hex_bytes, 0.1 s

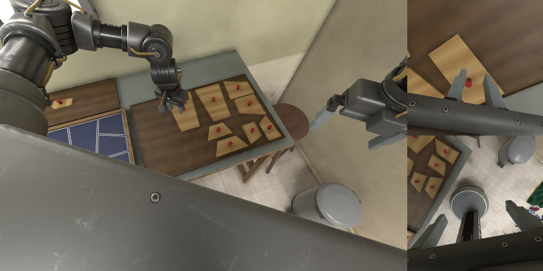R 295 340 179, 0 100 0, 93 0 -37, 110. L -110 601 428, 2 100 6, -91 0 41, 33. Base. Camera 667, 0 89 46, 100 0 0

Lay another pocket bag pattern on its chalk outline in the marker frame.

80080080080080080000071174C81580C81D80DB41800800800
